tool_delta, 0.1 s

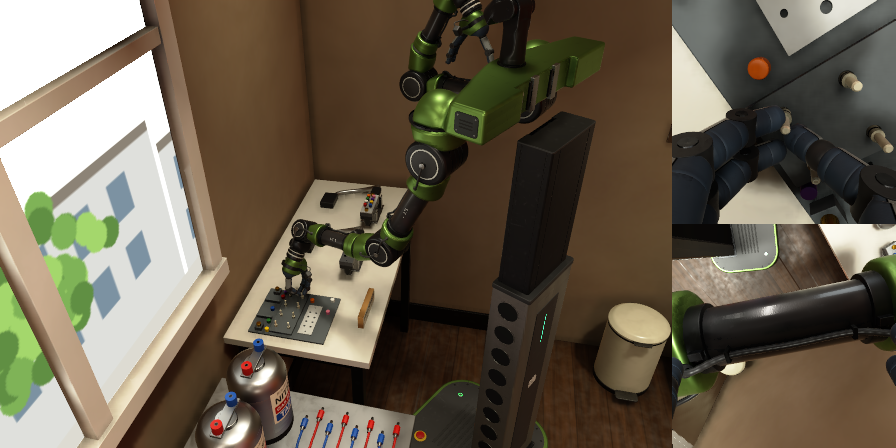R 372 635 1704, 0 100 0, -71 0 71, 126, tips 0 -75 146, 12 74 147, -12 74 147. L -195 1366 1536, 9 100 0, -79 7 -61, 0, tips 0 9 145, 12 -8 147, -12 -5 146. Base. Camera 2261, -3 58 82, 100 5 0

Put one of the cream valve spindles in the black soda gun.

R500500500 L501491478500500501500t500494497i500506497m500503498 B500500500
